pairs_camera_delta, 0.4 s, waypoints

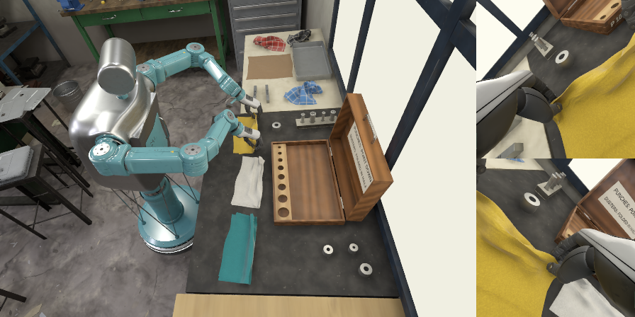R 71 -58 1310, 12 63 77, 99 -3 -12, 0, tips 19 47 120, 25 61 126, 4 60 125. L 81 -216 1438, 12 63 77, -99 3 13, 0, tips 16 -51 119, 17 -62 125, 4 -56 122. Base. Camera 1005, -12 -63 -77

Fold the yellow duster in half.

R: position x=+3 y=+0 z=+0 rotation rx=+0.1 ry=+0.3 rz=+0.4 thumb thumb_x=-3 thumb_y=-12 thumb_z=+3 index index_x=-3 index_y=+0 index_z=-1 middle middle_x=+0 middle_y=+4 middle_z=+0 | L: position x=+5 y=-1 z=-1 rotation rx=-0.1 ry=-0.3 rz=-0.4 thumb thumb_x=-1 thumb_y=+17 thumb_z=+4 index index_x=+2 index_y=+2 index_z=-1 middle middle_x=+0 middle_y=-8 middle_z=+2 | base forward=+0 left=+0 turn_left=+0.0
